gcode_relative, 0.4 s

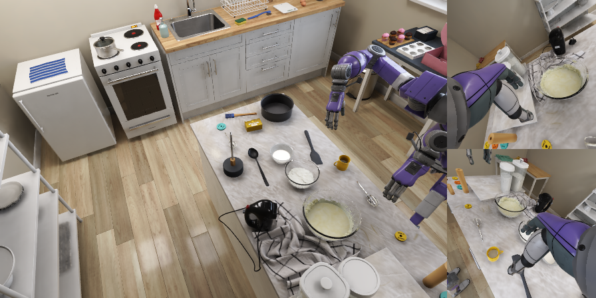R 352 -376 284, -17 23 -96, 94 33 -9, 89, tips 15 -4 124, 21 99 126, 4 101 125, -12 99 122. L 530 14 314, 3 4 -100, -100 1 -3, 68, tips 15 -5 124, 21 -88 126, 4 -89 125, -12 -89 122. Base. Camera 1323 168 1209, -34 -58 -73, -82 57 -7

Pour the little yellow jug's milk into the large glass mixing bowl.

T1 G91 G1 X12.3 Y30.1 Z-96.5 A14.5 B5.1 C18.4 S76.7
T1 M100 (thumb) 0.0 -8.1 -1.2
T1 M100 (index) 0.0 3.0 -0.6
T1 M100 (middle) 0.0 -0.8 0.0
T2 G91 G1 X-49.0 Y13.4 Z-78.6 A1.8 B-1.2 C0.0 S50.2
T2 M100 (thumb) -0.1 -9.2 0.1
T2 M100 (index) 0.0 6.9 0.1
T2 M100 (middle) 0.0 3.4 0.1
T2 M100 (ring) 0.0 1.9 0.0
